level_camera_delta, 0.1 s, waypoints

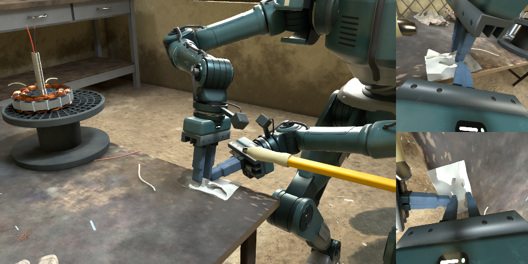R 0 403 747, -13 98 -16, -57 -21 -79, 22. L 25 419 776, -87 19 -45, -45 2 89, 0. Camera 432, -1 38 92, 100 2 0

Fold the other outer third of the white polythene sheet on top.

R498500496549500464503 L501501500501500500501
